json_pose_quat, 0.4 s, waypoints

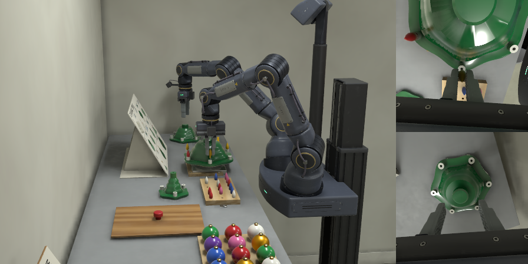R 459 -551 983, 0 0 -100, -34 -94 0, 54. L 397 18 955, 0 0 -100, -100 0 0, 12. Base. Camera 605 1850 1524, -8 -96 -26, -100 9 0
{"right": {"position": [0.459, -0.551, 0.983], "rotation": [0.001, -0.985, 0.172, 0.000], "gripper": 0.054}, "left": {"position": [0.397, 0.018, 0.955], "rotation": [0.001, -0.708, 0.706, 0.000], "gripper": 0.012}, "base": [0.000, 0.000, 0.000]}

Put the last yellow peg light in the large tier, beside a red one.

{"left": {"position": [0.397, 0.019, 0.944], "gripper": 0.008}}
